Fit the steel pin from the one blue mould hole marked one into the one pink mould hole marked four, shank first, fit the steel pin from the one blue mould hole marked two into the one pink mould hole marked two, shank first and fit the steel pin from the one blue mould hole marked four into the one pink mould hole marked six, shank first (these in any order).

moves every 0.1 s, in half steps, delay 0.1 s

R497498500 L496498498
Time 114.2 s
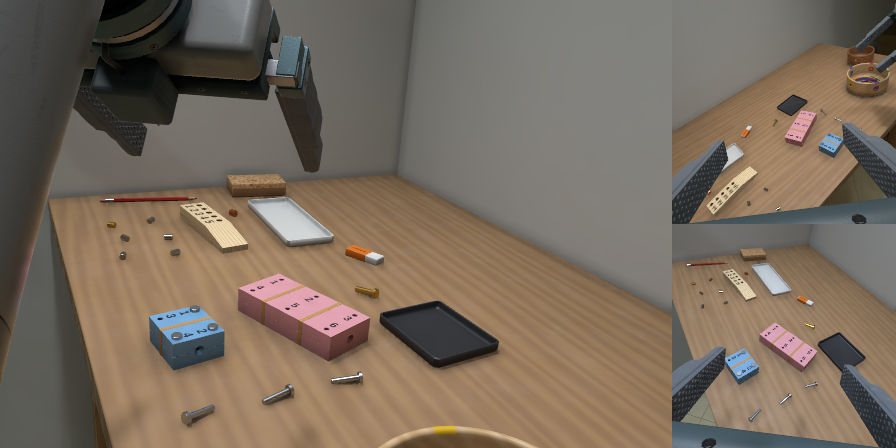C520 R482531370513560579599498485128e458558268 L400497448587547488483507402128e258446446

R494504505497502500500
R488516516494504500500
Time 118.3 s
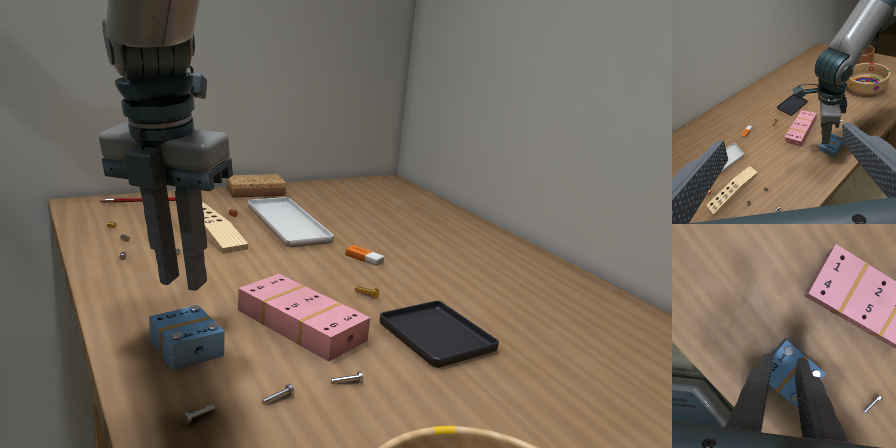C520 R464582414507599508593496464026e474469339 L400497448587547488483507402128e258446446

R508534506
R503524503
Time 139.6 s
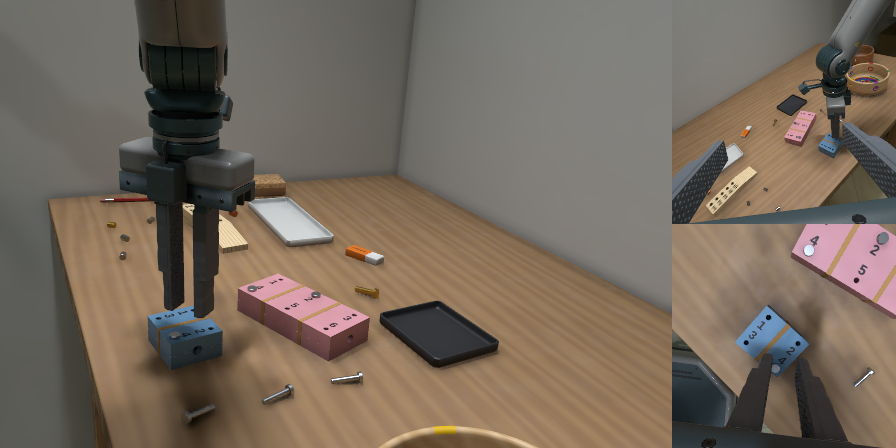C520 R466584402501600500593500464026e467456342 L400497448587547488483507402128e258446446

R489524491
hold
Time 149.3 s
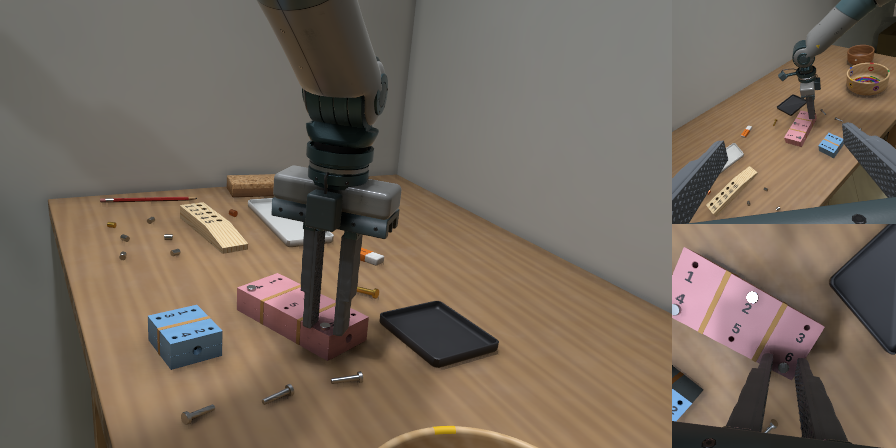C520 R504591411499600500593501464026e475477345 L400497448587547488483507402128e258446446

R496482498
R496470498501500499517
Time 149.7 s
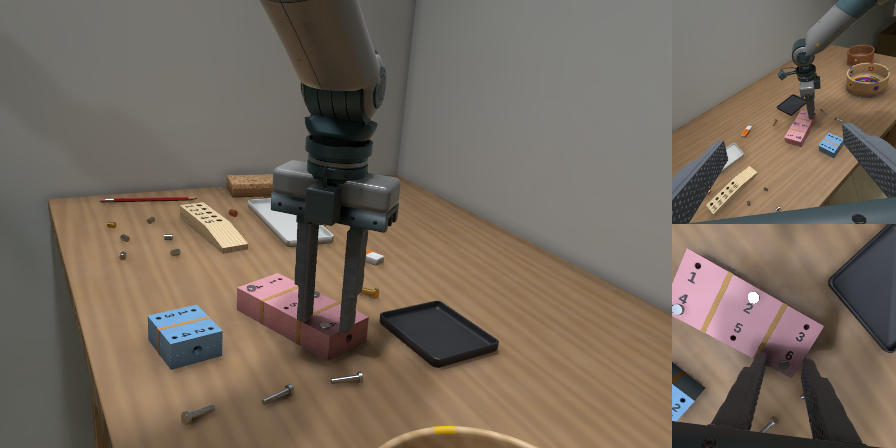C520 R504589411500600500593500464043e475475345 L400497448587547488483507402128e258446446

R488430489515500478500e492440446
R485430489519500473527
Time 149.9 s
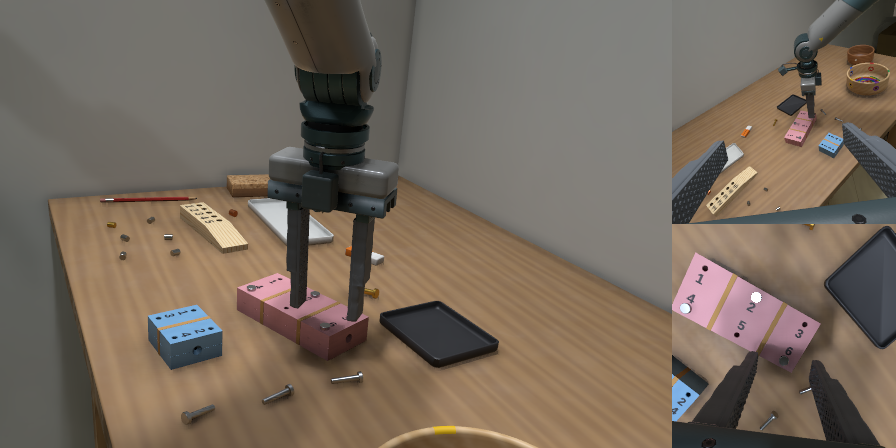C520 R504584411503600503593498464069e474471341 L400497448587547488483507402128e258446446

R484430488522500470500
R482432489523500472524
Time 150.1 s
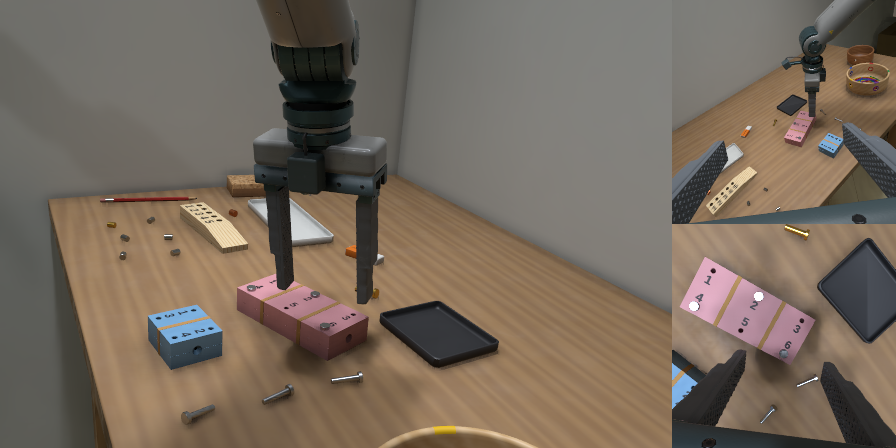C520 R503578410512599509593492464096e473465335 L400497448587547488483507402128e258446446

R482434489523500472500
R484440488520500474508
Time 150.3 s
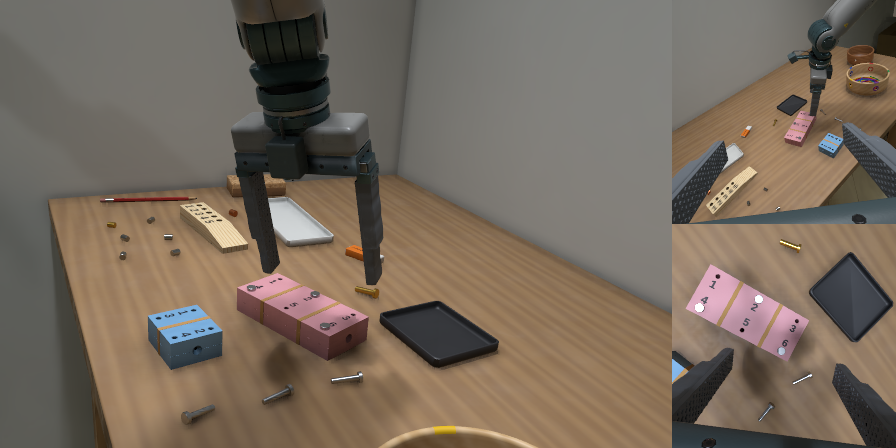C520 R502572409521596516592486463120e471457330 L399497448587547488483507402128e258446446

R485452489514500480500
R489466494509500486500
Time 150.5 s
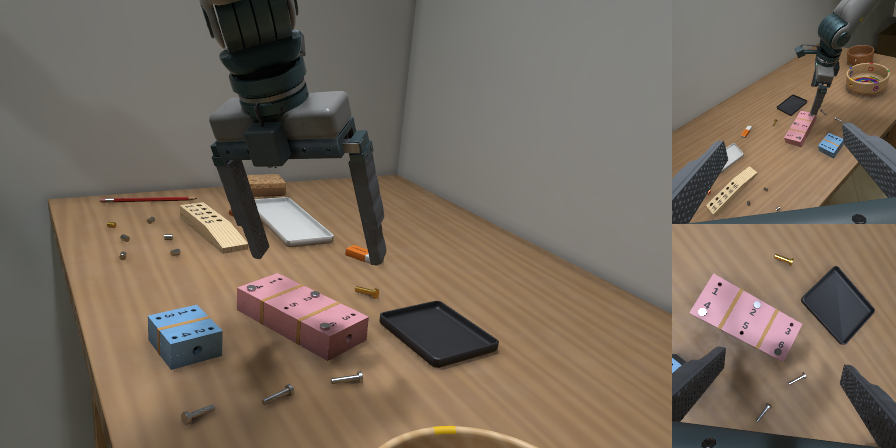C520 R500566408529593523591481462128e467451327 L400497448587547488483507402128e258446446

R493482495506500492500
hold
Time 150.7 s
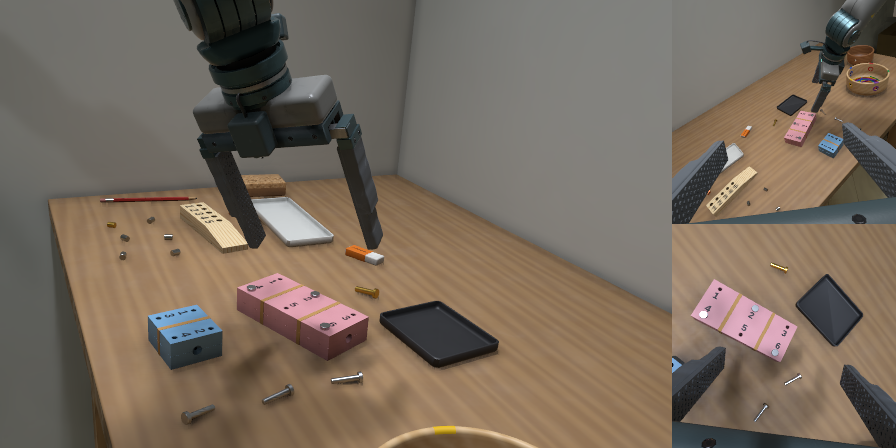C520 R499563407534591526589478461128e465447325 L399497448587547488483507402128e258446446

hold
hold
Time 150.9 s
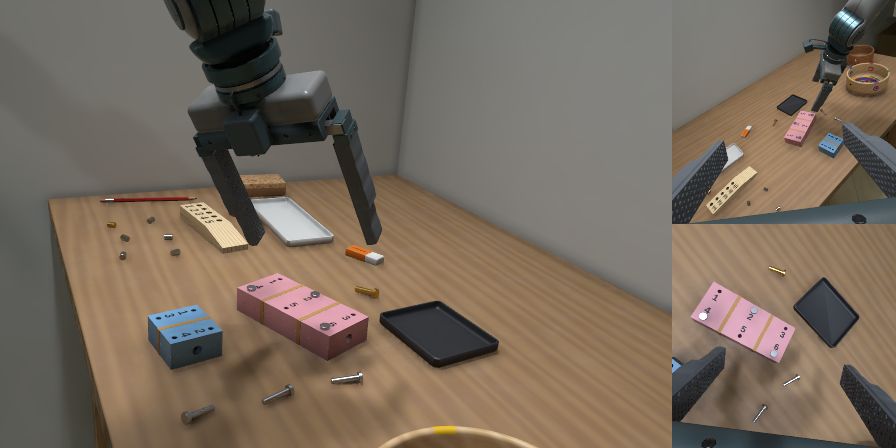C520 R499562407535590527589477461128e465446324 L400497448587547488483507402128e258446446

R497496500
hold
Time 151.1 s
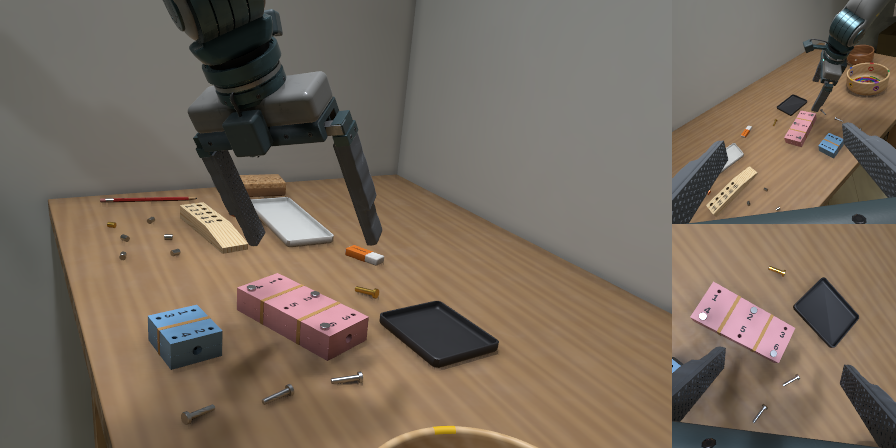C520 R499562407535590527589477461128e465446324 L400497448587547488483507402128e258446446

hold
hold
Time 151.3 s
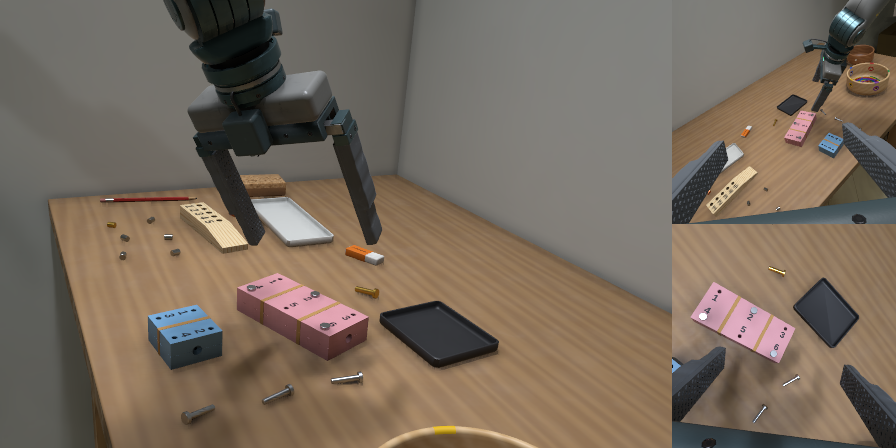C520 R499562407535590527589477461128e465446324 L400497448587547488483507402128e258446446

R497496500
hold
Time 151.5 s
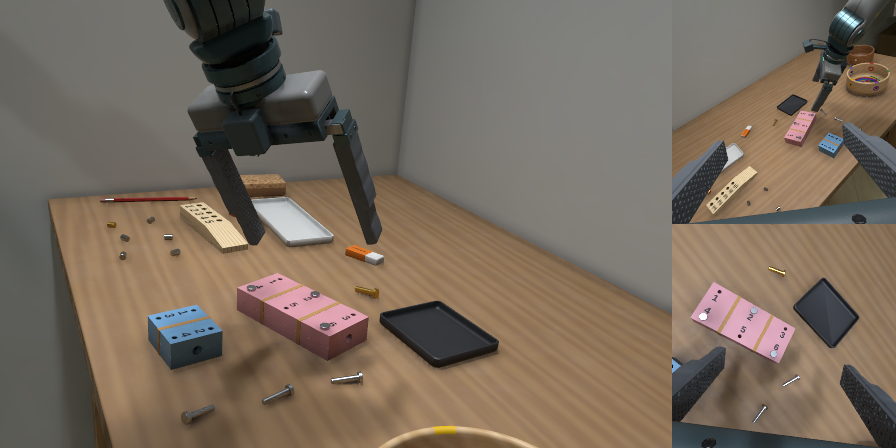C520 R499562407535590527589477461128e465446325 L400497448587547488483507402128e258446446

hold
hold
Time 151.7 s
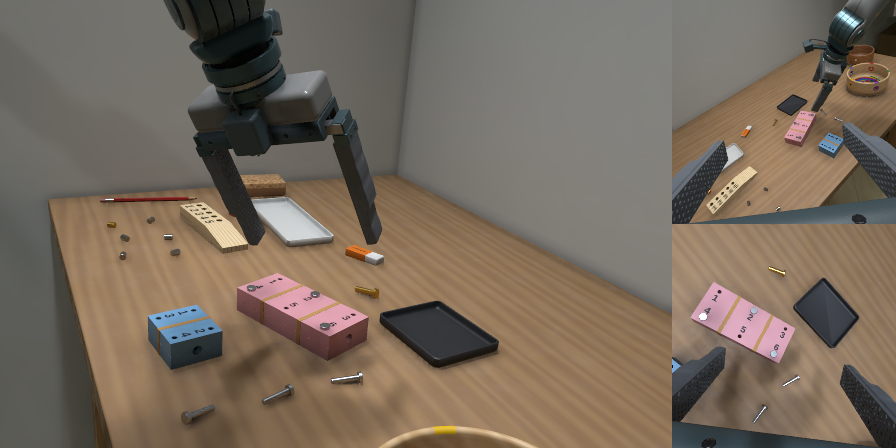C520 R499562407535590527589477461128e465446325 L400497448587547488483507402128e258446446

done
